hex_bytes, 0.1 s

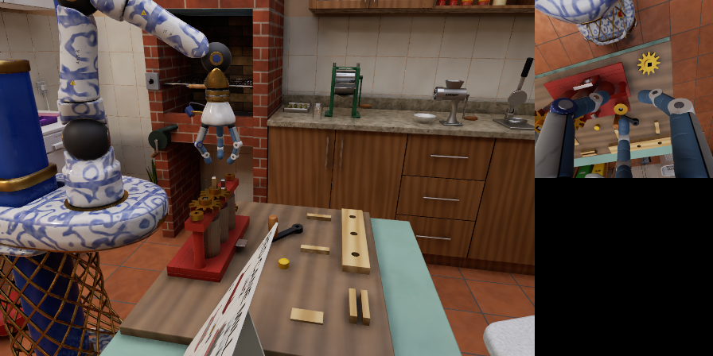R -124 283 911, 0 100 -1, 83 1 56, 47, tips 0 -31 146, 28 15 147, -27 16 146. Base. Camera 496, 0 35 94, 100 -1 0

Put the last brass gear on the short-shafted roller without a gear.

8B687B8EE7FD80B867AB5800800800800800800800800800800800800
